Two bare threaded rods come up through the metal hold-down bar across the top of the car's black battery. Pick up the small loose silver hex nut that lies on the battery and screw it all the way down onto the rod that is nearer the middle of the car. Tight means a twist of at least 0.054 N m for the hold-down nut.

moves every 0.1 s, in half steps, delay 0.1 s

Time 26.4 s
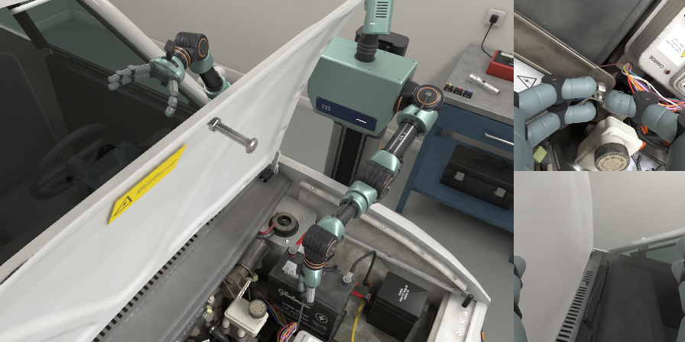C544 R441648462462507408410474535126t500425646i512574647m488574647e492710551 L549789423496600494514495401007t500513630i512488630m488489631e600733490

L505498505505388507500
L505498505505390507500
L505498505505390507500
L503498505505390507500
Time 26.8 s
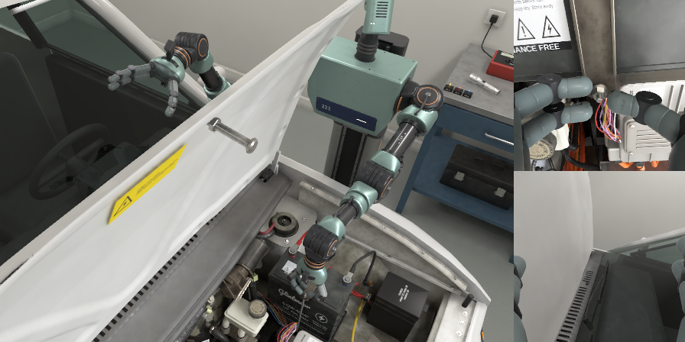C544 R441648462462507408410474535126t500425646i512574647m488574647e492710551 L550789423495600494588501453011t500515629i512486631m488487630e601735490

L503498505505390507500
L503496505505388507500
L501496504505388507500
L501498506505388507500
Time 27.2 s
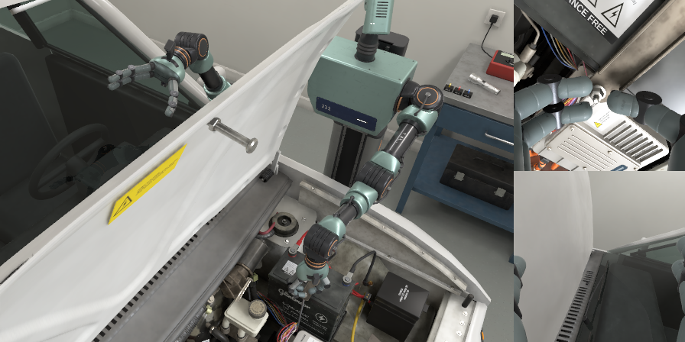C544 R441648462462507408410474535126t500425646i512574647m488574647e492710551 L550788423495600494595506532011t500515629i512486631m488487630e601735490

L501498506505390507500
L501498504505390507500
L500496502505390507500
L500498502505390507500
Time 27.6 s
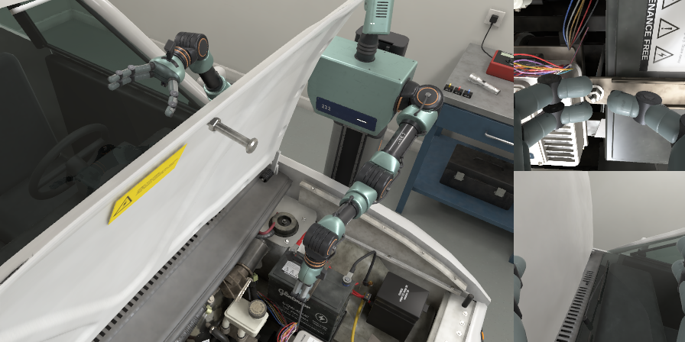C544 R441648462462507408410474535126t500425646i512574647m488574647e492710551 L549789424495600494541507591011t500515629i512486631m488487630e600735491

L501498504505388507500
L501498504505388507500
L502498502505386507500
L502498502505388507500
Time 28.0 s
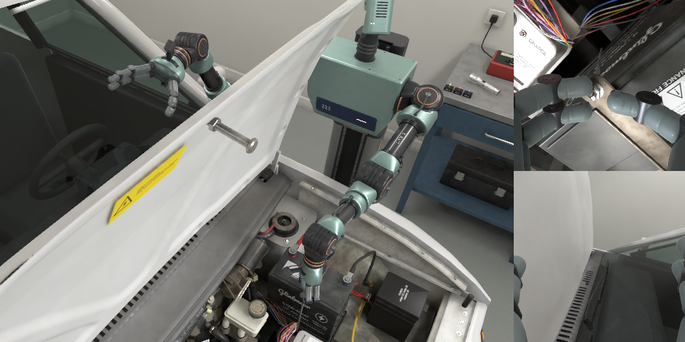C544 R441648462462507408410474535126t500425646i512574647m488574647e492710551 L549789424495600494460503592011t500515629i512486631m488487630e600735491

L502498500505390507500
L502500500505388507500
L502500500505388507500
L502502500505390507500
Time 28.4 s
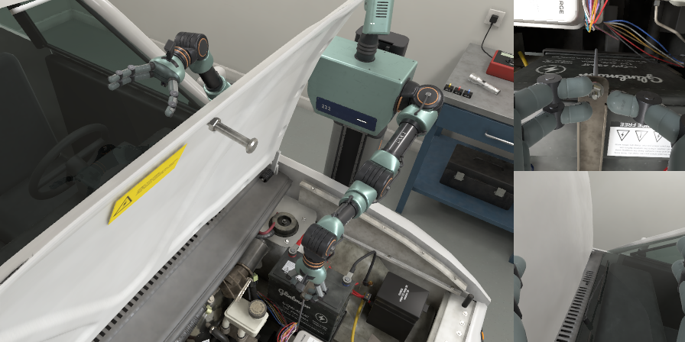C544 R441648462462507408410474535126t500425646i512574647m488574647e492710551 L549789423495600494406498533011t500515629i512486631m488487630e600734490

L504502501505390507500t500495500i500504500m500504500
L504502503505388507500t500494500i500505500m500505500
L504502503503398505500i500505500
L504500503502436502500t500496500i500501500m500505500
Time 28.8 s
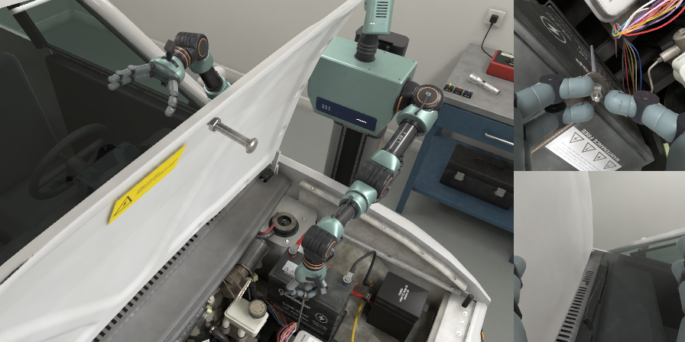C544 R441648462462507408410474535126t500425646i512574647m488574647e492710551 L548790423495600494411493454004t500511629i512489631m488490631e600733490

L503500505502484500500t500501500i500499500m500505500
L503500505498542498500t500499499i500502499m500501500
L503500507497586495500t500498498i500504498m500500499
L503498507495608495500
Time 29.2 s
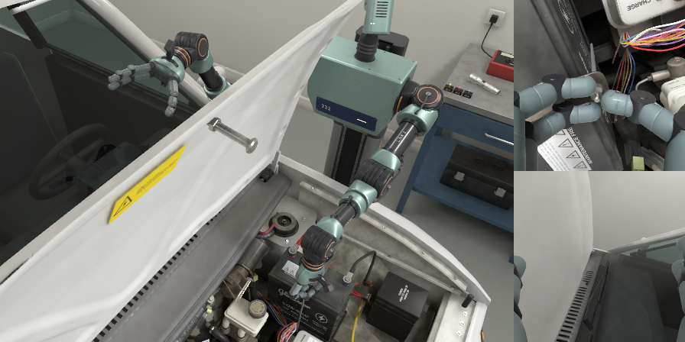C544 R441648462462507408410474535126t500425646i512574647m488574647e492710551 L548790422496600494414493449002t500510630i512489631m488494631e600732490

L503498507495612493500t500497499i500504499m500501499
L503498507495610493500
L503498507495612493500
L503498507495612493500i500504498
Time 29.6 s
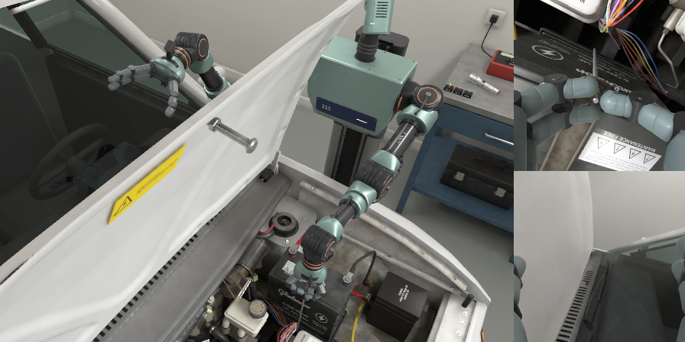C544 R441648462462507408410474535126t500425646i512574647m488574647e492710551 L548790423496600494407498537000t500509629i512491631m488494630e600734490

L505498507495608493500
L505500507495610495500
L503500505495612493500
L503498505495610493500i500505497
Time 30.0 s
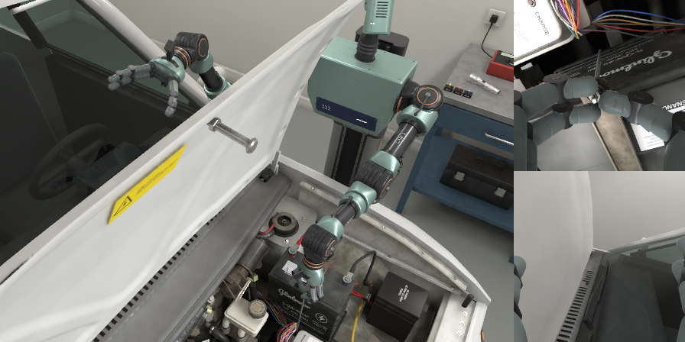C544 R441648462462507408410474535126t500425646i512574647m488574647e492710551 L549790423495600494463504593000t500509629i512491631m488494630e600735491

L503498505495612493500i500504498
L504500503497612493500t500498499i500503499
L504500501495612493500m500501500
L504500501495610495500
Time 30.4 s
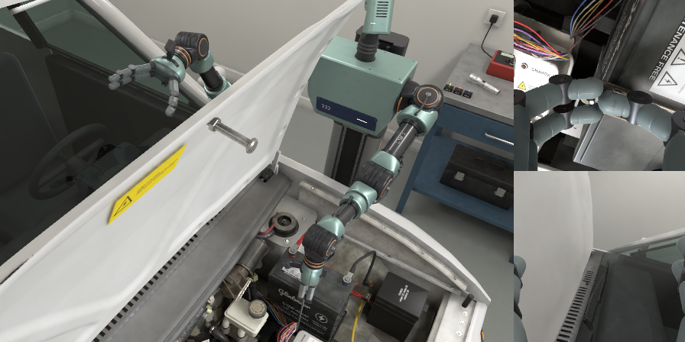C544 R441648462462507408410474535126t500425646i512574647m488574647e492710551 L549790424496600494534507594000t500508628i512495629m488496629e600735491

L502500500495610493500
L502500500495610493500
L500500502495612493500
L500500502495610493500
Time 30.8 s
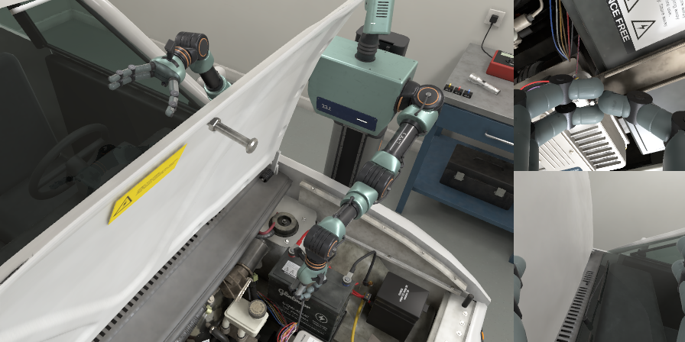C544 R441648462462507408410474535126t500425646i512574647m488574647e492710551 L550790423495600494595506530000t500508628i512495629m488497628e601735490

L497500504495612493500
L497500504495612493500
L497500506495612493500
L497500506495614493500
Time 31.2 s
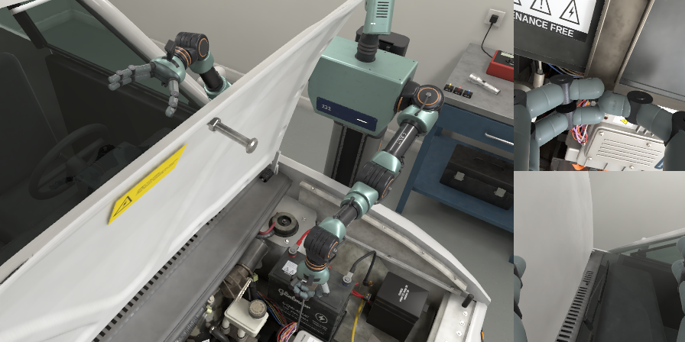C544 R442648462462507408410474535126t500425646i512574647m488574647e492710551 L550790422496600494587501451000t500508628i512495629m488497628e601734490

L497500508495614493500
L497500508495612493500
L497500508497610493500
L499500510497610493500
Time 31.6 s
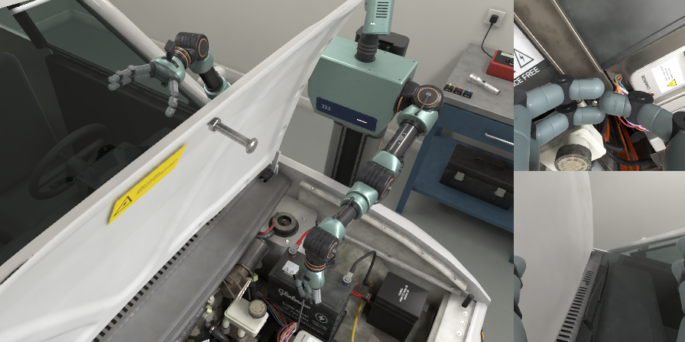C544 R441648462462507408410474535126t500425646i512574647m488574647e492710551 L549790422496600494522495403000t500509628i512495629m488497628e600732489

L499500510495602493500
L501502508497566495500
L501502508498524500500t500497499
L503502508500504500500
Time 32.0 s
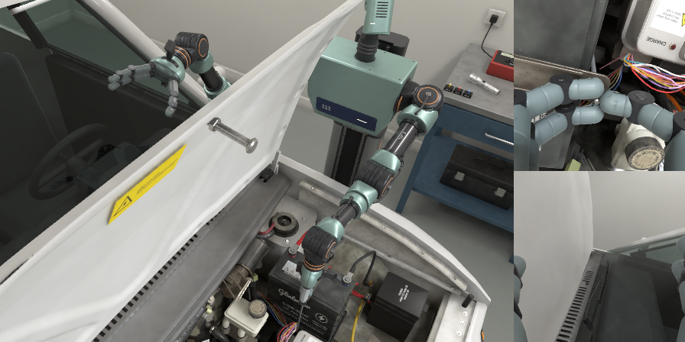C544 R441648462462507408410474535126t500425646i512574647m488574647e492710551 L549790422496600494464493407000t500509629i512495629m488496629e600733489

hold
hold
L503498508
L503494508502492500500t500499499i500498501m500498501
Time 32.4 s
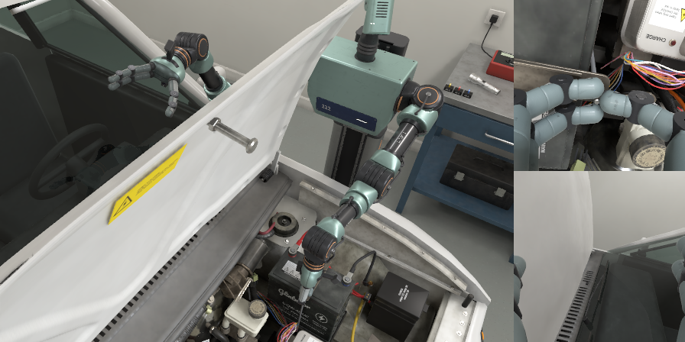C544 R441648462462507408410474535126t500425646i512574647m488574647e492710551 L549790422496600494463493407000t500509629i512495629m488496629e600733489

L503494507504454503500t500502500i500495501m500494501
L505494507503412505500t500504500i500492502m500491502
L505492505503392507500t500504500
L505492505503388507500t500504500i500495501
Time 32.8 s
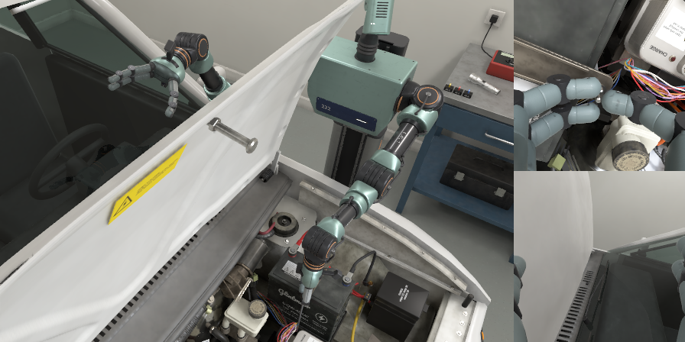C544 R441648462462507408410474535126t500425646i512574647m488574647e492710551 L549789422496600495494494400003t500512630i512491630m488492630e600733490

L506496503505388507500t500502500m500498500
L506498503505388507500
L506498503505390507500
L503498505505390507500t500499500
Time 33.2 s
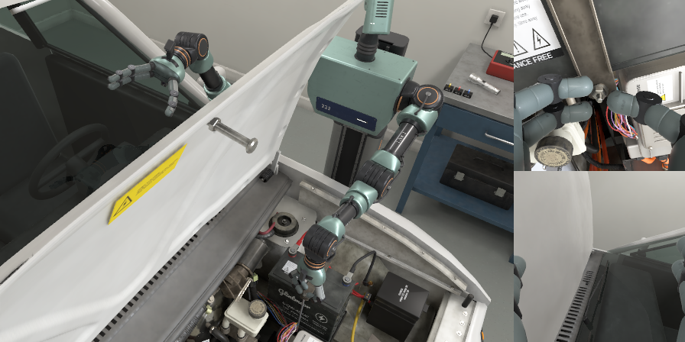C544 R441648462462507408410474535126t500425646i512574647m488574647e492710551 L550789423496600494576500435011t500515630i512487631m488487631e601734490

L503498507505390507500
L503498507505390507500
L503498507505388507500
L501496504505388507500
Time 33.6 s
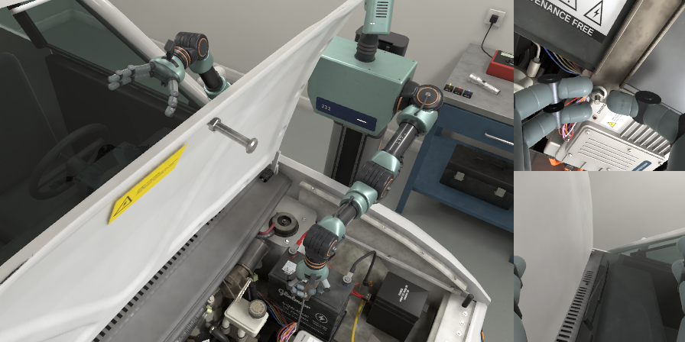C544 R441648462462507408410474535126t500425646i512574647m488574647e492710551 L550789423495600495599505513010t500514630i512487631m488487631e601735490

L501496504505390507500
L501496504505390507500
L501498504505392507500
L501498504505388507500
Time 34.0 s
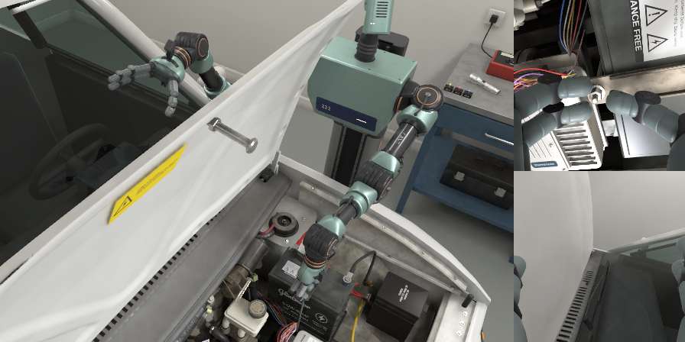C544 R441648462462507408410474535126t500425646i512574647m488574647e492710551 L549789423495600495567507574010t500514630i512487631m488487631e601735491

L501498504505390507500
L502498502503390505500
L500498502505390505500
L500498502505390507500
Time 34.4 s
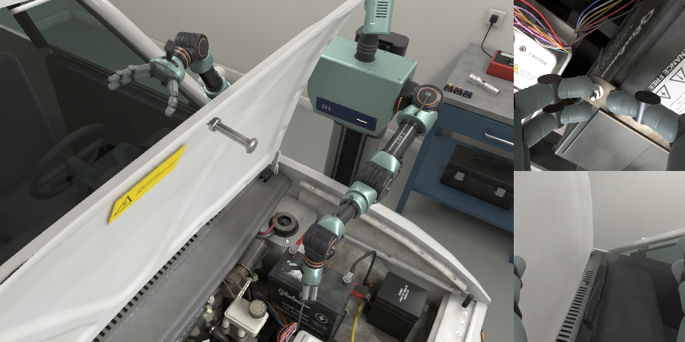C544 R441648462462507408410474535126t500425646i512574647m488574647e492710551 L549789424496600494491505599010t500514630i512487631m488487631e600735491

L502498502503390507500
L502500502503390507500
L502500500505390507500
L502500500505388507500
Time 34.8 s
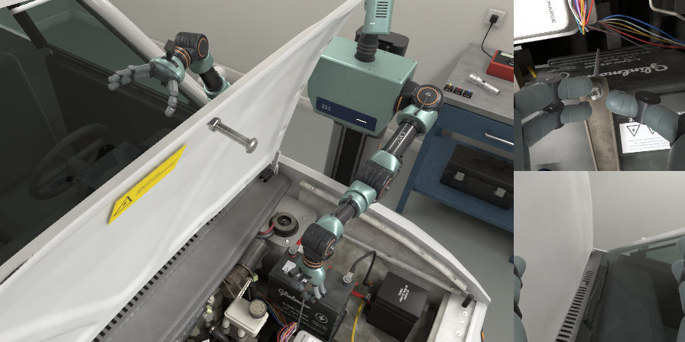C544 R441648462462507408410474535126t500425646i512574647m488574647e492710551 L548789423496600494415500553010t500514630i512487631m488487631e600734490

L504500501505388507500
L504502503505388507500t500496500i500505500m500504500
L504500501503390507500t500495500m500505500
L504500501503396507500i500505500m500505500
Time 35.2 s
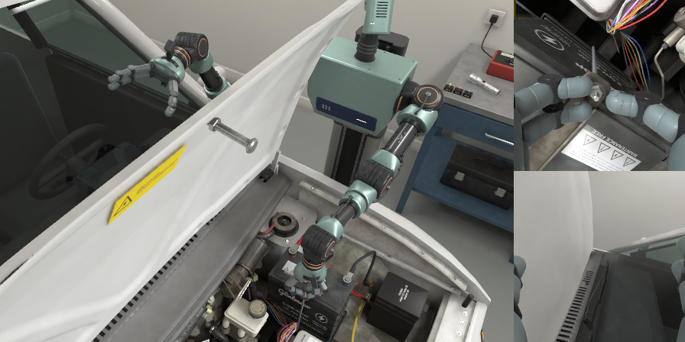C544 R441648462462507408410474535126t500425646i512574647m488574647e492710551 L548790423496600495401495483009t500513629i512487631m488487631e600733490

L504500503503434505500t500496500i500500499m500505500
L503500505502484502500t500501500m500505500
L503502505498542498500t500499499i500502499m500501499
L503500507495588495500t500498498i500505499m500500499
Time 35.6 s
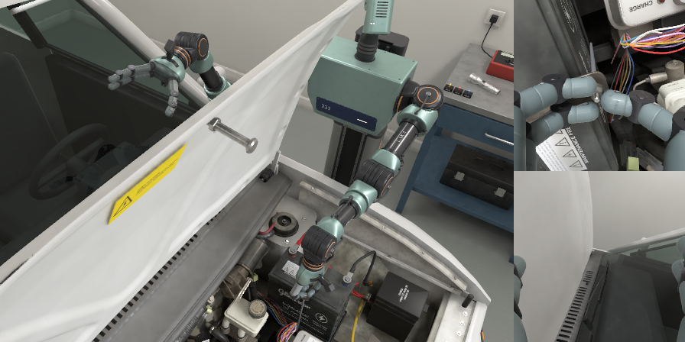C544 R441648462462507408410474535126t500425646i512574647m488574647e492710551 L548790422495600494420493440002t500510630i512489631m488493631e600732489

L503498507495608493500i500504499m500499499
L503498507495608493500i500504498m500500499
L503498507495608493500
L503498507495612493500m500501500
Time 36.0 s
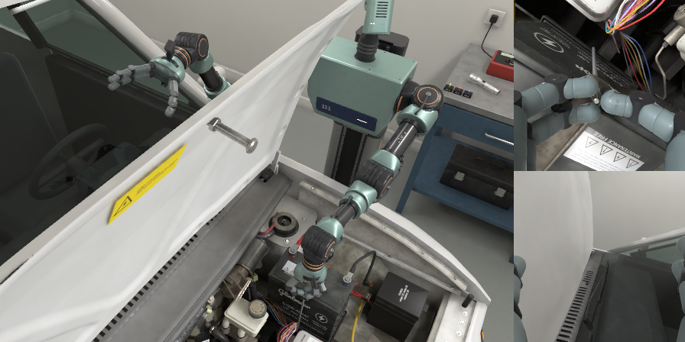C544 R441648462462507408410474535126t500425646i512574647m488574647e492710551 L549790423496600494402497518000t500510629i512491631m488494629e600733490

L503498507495610495500t500498499
L505498507495610495500
L505500507495610493500i500503499
L505500505495612493500
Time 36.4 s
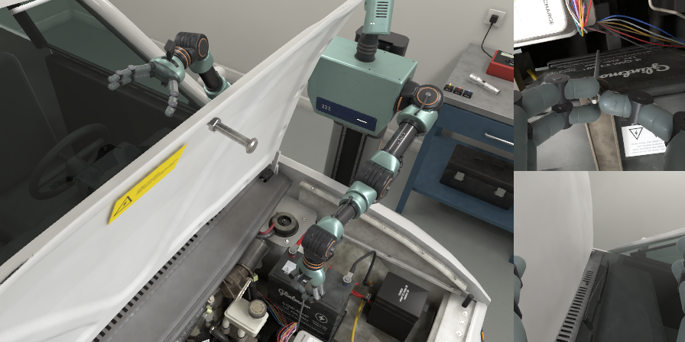C544 R441648462462507408410474535126t500425646i512574647m488574647e492710551 L549790423495600494445503584000t500509628i512492630m488494630e600735491

L505500505495612493500
L503500505495610493500
L503500505495612493500
L504500503495612493500
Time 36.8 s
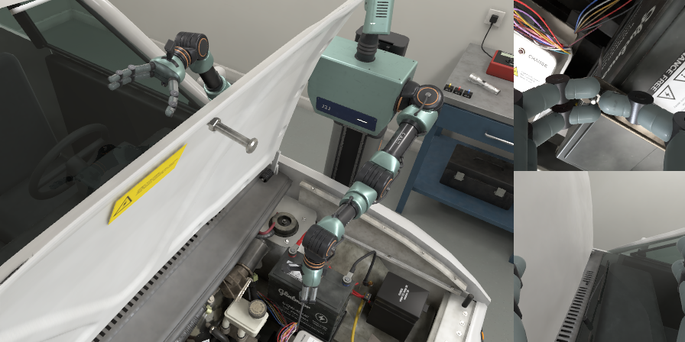C544 R441648462462507408410474535126t500425646i512574647m488574647e492710551 L549790424496600494525507597000t500509628i512493629m488494629e601736491

L504500503495608493500t500498500
L502500502495610493500
L502500502495612493500i500501500m500499501
L500500502497612493500m500500501
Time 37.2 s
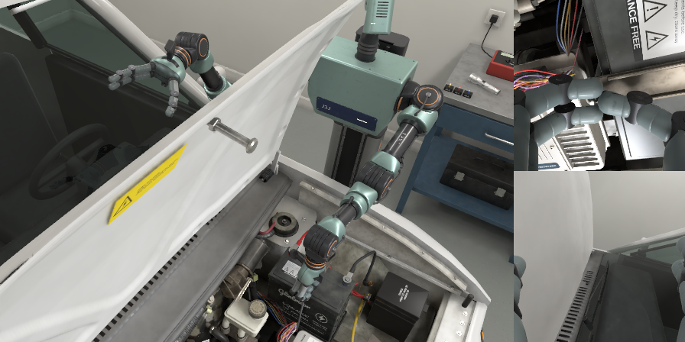C544 R441648462462507408410474535126t500425646i512574647m488574647e492710551 L550790423496600494588507547000t500508628i512494629m488496629e601736491

L498500502497610493500
L497500504495610495500
L497500504495610495500
L497500506495612493500
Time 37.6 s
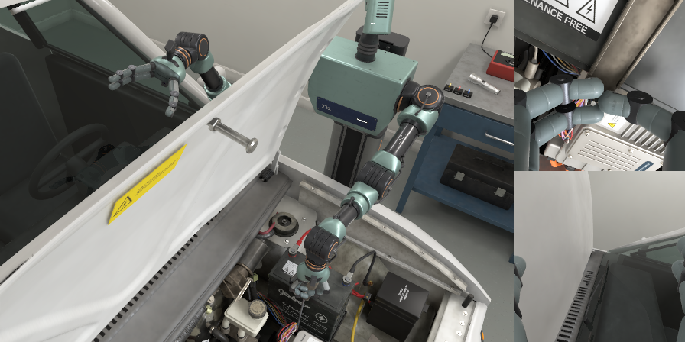C544 R442648462462507408410474535126t500425646i512574647m488574647e492710551 L550790422495600494598503478000t500508628i512495629m488497629e601735490

L497500506495612493500
L497500508495612493500
L497500508495612493500
L497500510495612493500
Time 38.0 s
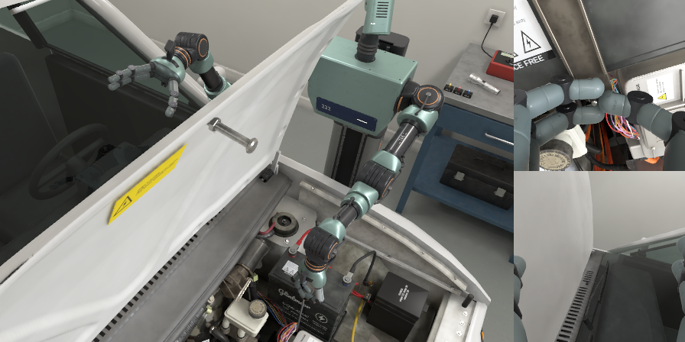C544 R441648462462507408410474535126t500425646i512574647m488574647e492710551 L550790422496600494541496409000t500508629i512495629m488497629e600733489

L499500510495610493500
L499502508495604493500
L501502508497566495500
hold
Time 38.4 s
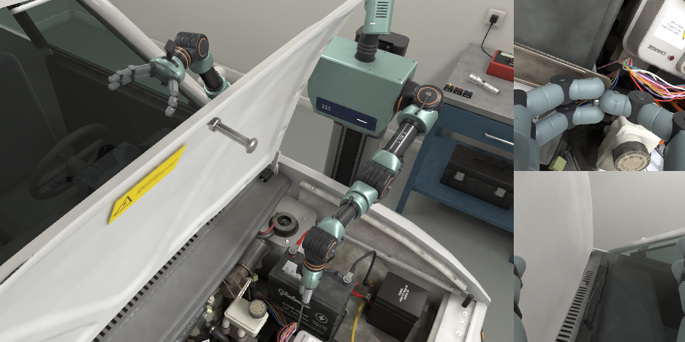C544 R441648462462507408410474535126t500425646i512574647m488574647e492710551 L549790422496600494467493406000t500509629i512495629m488497629e600733489

L503502508500504500500
hold
hold
L503498508
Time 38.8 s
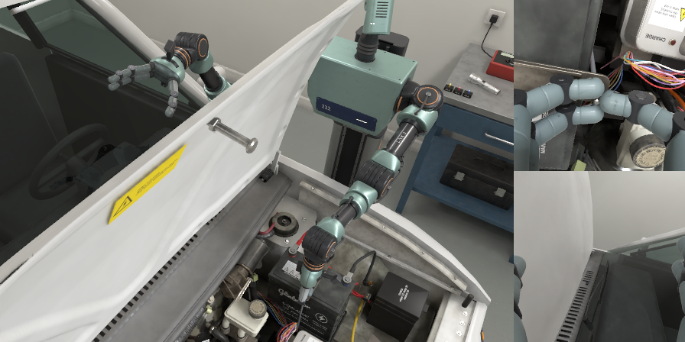C544 R441648462462507408410474535126t500425646i512574647m488574647e492710551 L549790422495600493462492408000t500509629i512495629m488496629e600733490

L503496508502492500500t500499499i500498501m500497501
L503494507504454503500t500502499i500495501m500493501
L505492507505412505500t500505500i500492502m500491501
L505492505505392507500i500492502
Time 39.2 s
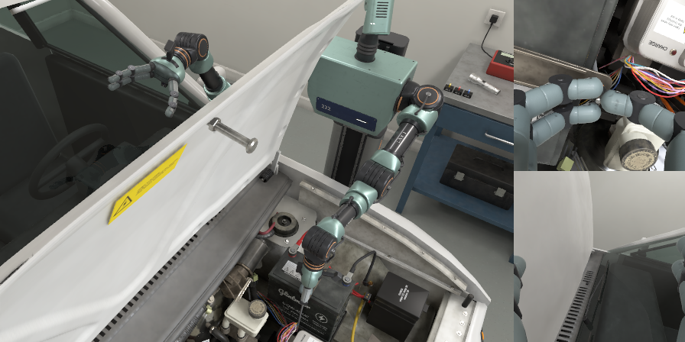C544 R441648462462507408410474535126t500425646i512574647m488574647e492710551 L549789422496600495483494402001t500511629i512493629m488493630e600733489

L505494505503388507500t500503500i500495501
L506496503503390507500
L504498503505390507500
L506498503505388507500
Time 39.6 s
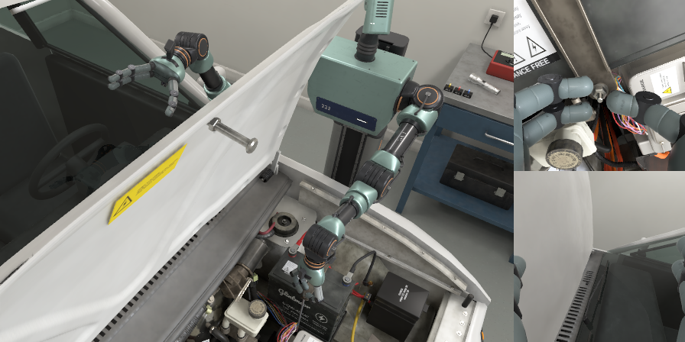C544 R441648462462507408410474535126t500425646i512574647m488574647e492710551 L549789423496600494569499427011t500515629i512487631m488487630e600734490

L505498505505388507500
L503498507505390507500
L503496507505390507500
L503496505505388507500
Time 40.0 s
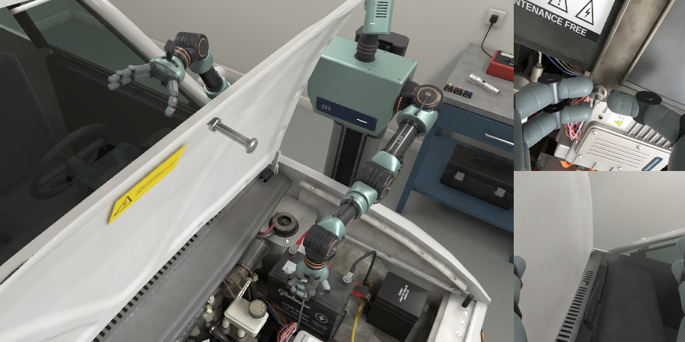C544 R441648462462507408410474535126t500425646i512574647m488574647e492710551 L550789423496600494600505502011t500515629i512487631m488487630e601735490

L501498504505390507500
L501498504505388507500
L501496504505392507500
L501496504505388507500
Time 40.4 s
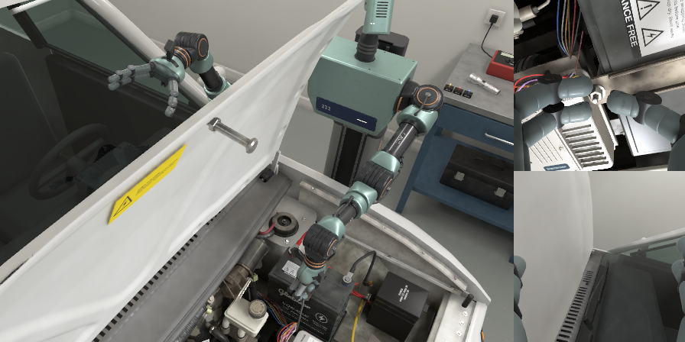C544 R441648462462507408410474535126t500425646i512574647m488574647e492710551 L549789423495600494573507568011t500515629i512487631m488487630e601735490

L501498504505390507500
L501498504505388507500
L499498504505388507500
L500498502505388507500
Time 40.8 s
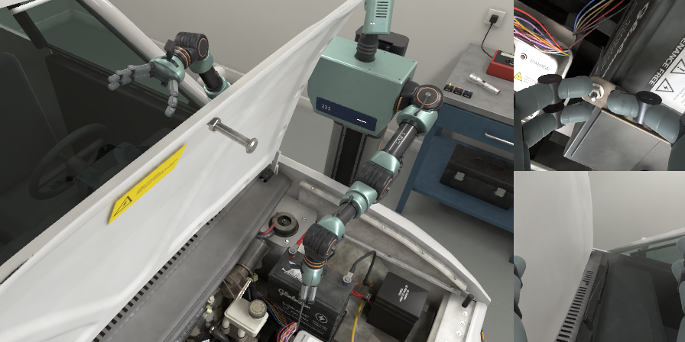C544 R441648462462507408410474535126t500425646i512574647m488574647e492710551 L549789424495600494490505599011t500515629i512487631m488487630e600735491

L502498502503392507500
L502498502505388507500
L502500502505388507500
L502500500505390507500
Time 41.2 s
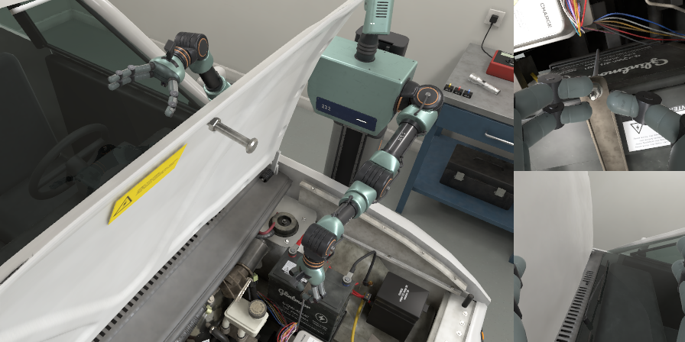C544 R441648462462507408410474535126t500425646i512574647m488574647e492710551 L548789423495600494427500568011t500515629i512487631m488487630e600735491

L502502500505390507500
L502500500505390507500
L504500501505390507500t500495500i500505500m500504500
L506502501505388507500t500494500m500505500
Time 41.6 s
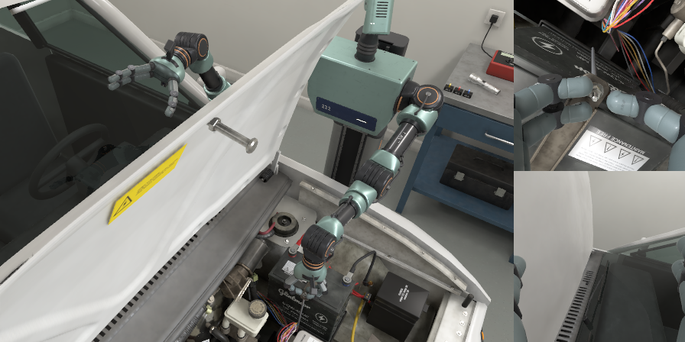C544 R441648462462507408410474535126t500425646i512574647m488574647e492710551 L548790423495600494400495494011t500515629i512487631m488487630e600733490

L506502503505396505500i500505500
L504500503504434503500t500496500i500505500m500505500
L503500505500484500500t500501500i500505500m500505500
L503500505498542498500t500500499i500502499m500500499
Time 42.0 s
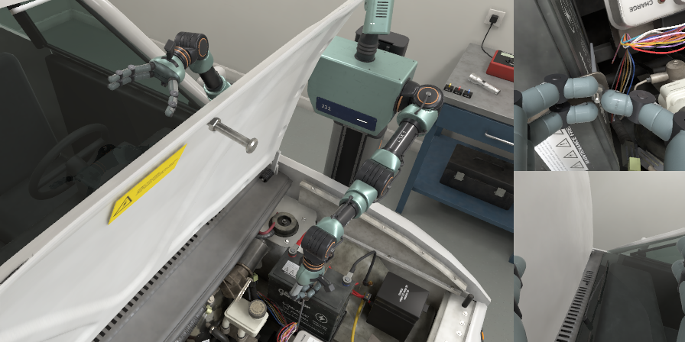C544 R441648462462507408410474535126t500425646i512574647m488574647e492710551 L549790422496600494421493440001t500510630i512492632m488493631e600732489

L503502507497588495500t500498498i500502498m500500499
L501500506495608495500t500497498
L501500508495610493500t500496498i500503498m500501499
L503498508495612493500t500497499
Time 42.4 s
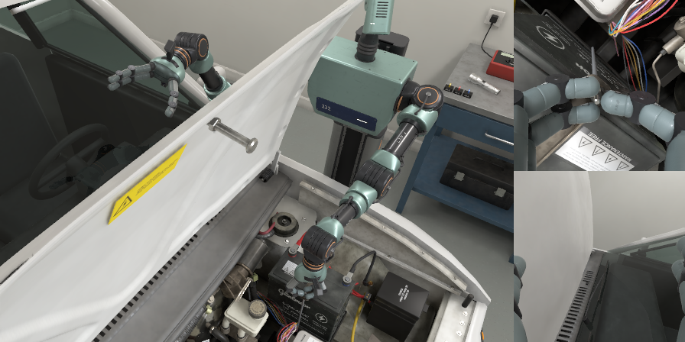C544 R441648462462507408410474535126t500425646i512574647m488574647e492710551 L549790423496600494400496507000t500510629i512492631m488493630e600733490

L503498508495612493500
L503498507495612493500m500501500
L505500507495610495500
L505500507495612495500
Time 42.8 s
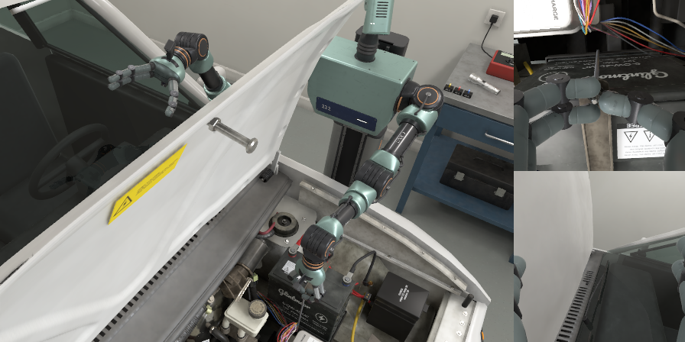C544 R441648462462507408410474535126t500425646i512574647m488574647e492710551 L549790423495600494437502577000t500508628i512493630m488494629e600735490

L505500505495612493500m500501500
L506500503495608493500
L506500503495612493500t500499500
L504498501495610493500m500500501
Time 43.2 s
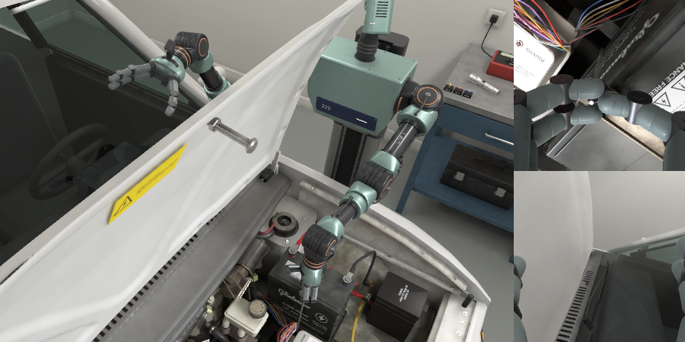C544 R441648462462507408410474535126t500425646i512574647m488574647e492710551 L549790424495600494504506600000t500508628i512495629m488496628e600736491

L504498501495610493500
L504498501495610493500
L502500500495612493500t500498499i500501500
L502500500495612493500m500499501
